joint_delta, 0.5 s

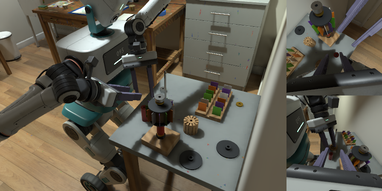R joints 146 96 -118 137 -44 63 -31, 305 -158 184, 21 81 -55, 97 -25 0, 50. L joints 137 11 -99 121 -71 57 61, 308 -82 120, 28 -30 -91, -74 -68 0, 46. Torso joints 200. Base. Camera 686 -653 652, -44 65 -61, 85 51 -7

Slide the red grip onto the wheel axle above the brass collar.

R499501499500499500499500 L475479477497460457478500 B500500500
